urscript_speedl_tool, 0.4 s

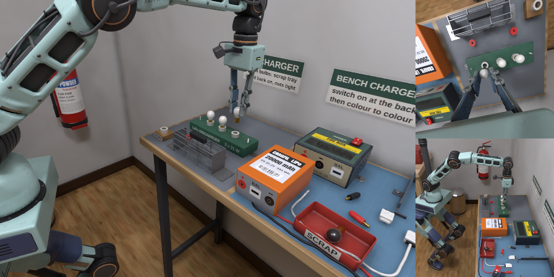R 101 285 698, 0 100 -1, -70 0 72, 24. Base. Camera 417, 1 49 87, 100 -3 0

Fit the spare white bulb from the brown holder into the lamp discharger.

speedl(in_tool([0.001, 0.000, 0.042, 0.00, 0.00, 0.00]), a=5)
rq_move(220)
set_base([0.000, 0.000, 0.000])
